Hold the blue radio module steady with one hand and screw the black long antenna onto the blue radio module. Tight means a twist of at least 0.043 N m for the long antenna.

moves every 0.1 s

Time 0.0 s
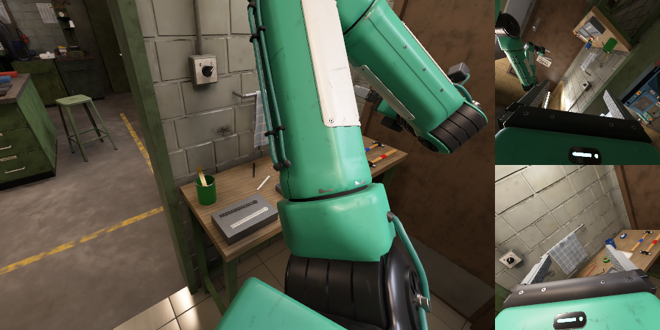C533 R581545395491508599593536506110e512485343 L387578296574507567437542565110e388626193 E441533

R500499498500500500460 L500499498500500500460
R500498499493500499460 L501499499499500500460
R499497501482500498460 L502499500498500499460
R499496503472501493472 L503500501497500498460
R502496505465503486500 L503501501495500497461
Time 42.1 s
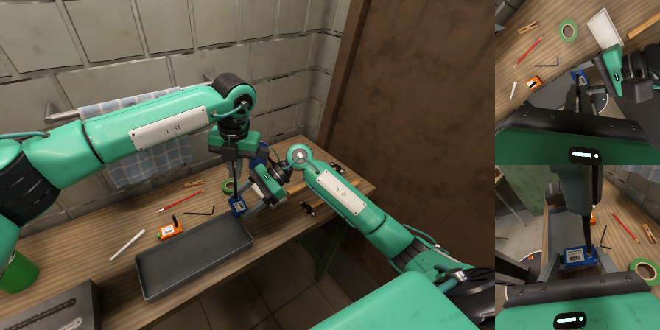C541 R494628352423553465459499591069e601631312 L492602357499600501594502467006e417556304 E476541

L499499499499534500500
hold
L500499498500502500500
hold
hold
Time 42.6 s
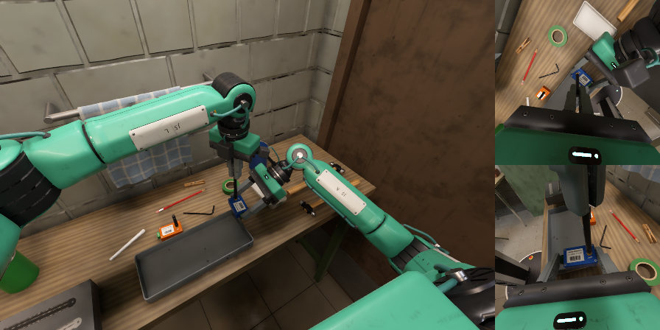C541 R494628352423553465459500591069e601631312 L492602357499600501586502449006e417557304 E476541

L500499498500475500514
L500499498501450500508
L499499499501442499500
L499499499501441499500
L499499499501441500500
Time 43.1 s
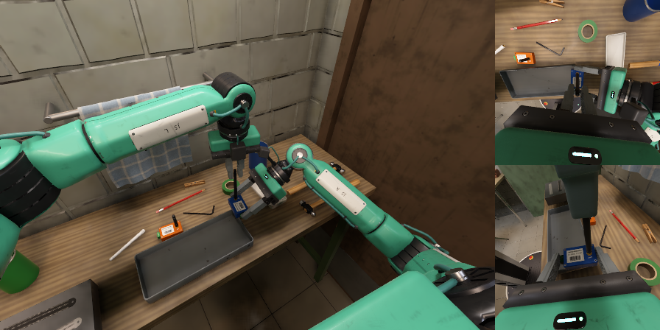C541 R494628352423553465459500591069e601631312 L492602357499600501592501539014e417557304 E476541

L500499498501442500500
L500499498501442499500
L499499498501442499500
L499499499501441500500
L499499499501442500500
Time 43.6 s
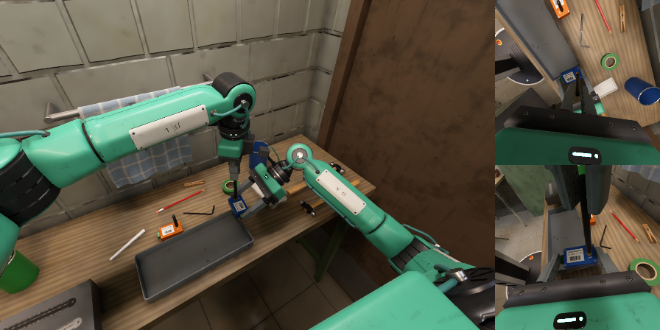C541 R494628352423553465459500591069e601631312 L492602358498600501505499600014e417556304 E476541

L500499498501442499500
L500499498501441499500
L499499498501441500500e501504500
L499499499501442500500
L500499499501442500500
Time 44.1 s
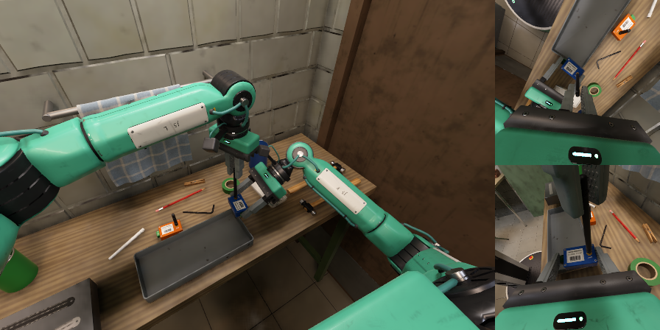C541 R494626352423553465459500591069e601631312 L492601357499600501412498548014e417556304 E476541

L500498499501442500500
L500499498501442500500
L499499498501442499500
L499499498501441499500
L499499499501442500500
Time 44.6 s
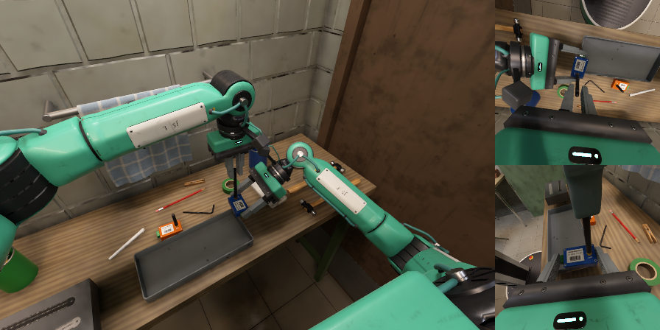C541 R494626352423553465459500591069e601631312 L492601357499600501418500442014e416555304 E476541

L500499499501442500500e503502501
L500499499501445500500
L499499498500466500500
hold
hold
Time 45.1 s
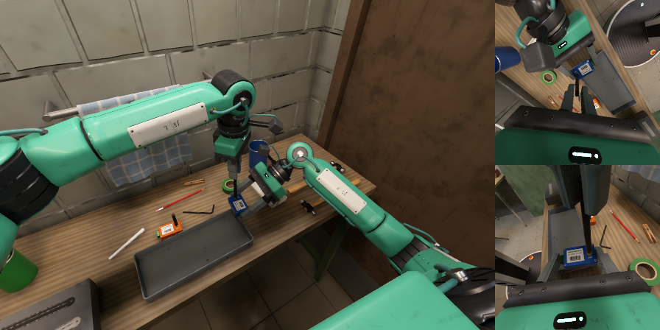C541 R494626352423553465459500591069e601631312 L492601357499600501469500405014e417555304 E476541

L500499499
L500499499500504500486
L500499498500525500500
L499499498500547500500
L499499499499556500500
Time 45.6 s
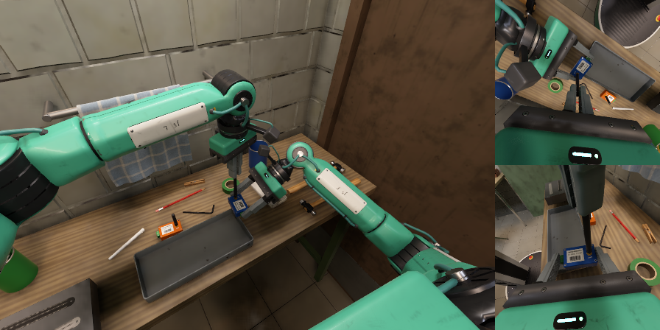C541 R494626352423553465459500591069e601631312 L492601357499600501428500430006e417555304 E476541

L500499499499558500500
L500499499500559500500
L500499498500558500500
L499499498499558500500
L499499499499559500500
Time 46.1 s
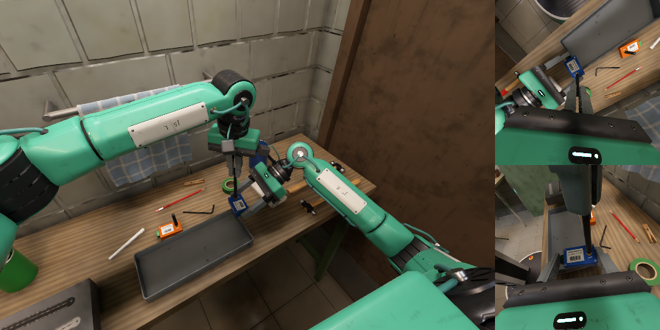C541 R494626352423553465459500591069e601631312 L492601357498600501403498524006e417555304 E476541

L500499499499558500500
L500499498500558500500
L500499498500558500500
L500499499499559500500
L500499499499558500500
